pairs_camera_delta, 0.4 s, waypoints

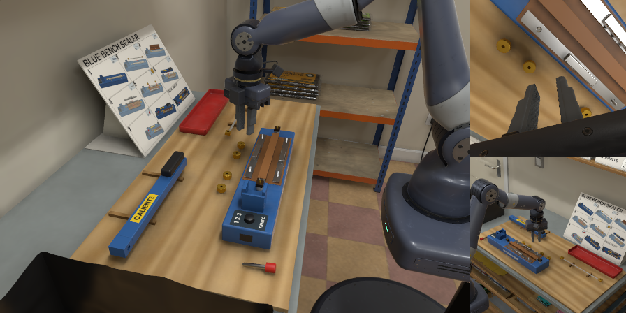R 27 -75 903, -2 84 54, 71 39 -58, 24. Base. Camera 1408, 2 -84 -54

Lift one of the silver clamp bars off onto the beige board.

position x=+29 y=+1 z=-43 rotation rx=+0.9 ry=-25.7 rz=-16.5 | base forward=+0 left=+0 turn_left=+0.0
